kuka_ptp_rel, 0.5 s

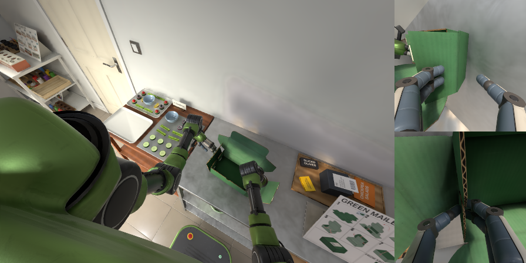R joints -26 10 74 -38 -89 -47, 547 -83 902, 35 6 -93, 9 99 10, 0, tips 0 -4 144, 12 9 147, -12 8 146. L joints 11 18 70 5 -86 -110, 567 215 957, -5 -69 -72, 14 71 -69, 59, tips 0 39 145, 12 -37 146, -12 -37 146. Torso joints 816. Base. Head 29 53. Camera 99 38 1813, 52 29 -80, 49 -87 0

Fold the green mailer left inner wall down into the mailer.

R: PTP_REL {A1 -0.14, A2 0.12, A3 -1.28, A4 0.01, A5 0.80, A6 0.81}
L: PTP_REL {A1 -5.37, A2 -2.47, A3 -0.13, A4 0.69, A5 3.59, A6 5.13}
L: GRIP(60.3)
